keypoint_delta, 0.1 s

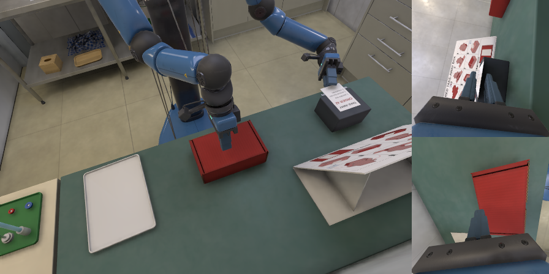R 3 546 334, 8 97 -23, -30 25 92, 0. L 390 618 606, -20 0 -98, 0 100 0, 22. Base. Camera 1514, -8 83 55, 100 10 0

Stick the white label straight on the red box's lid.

R500500500 L499500500500478499500522499 B500500500
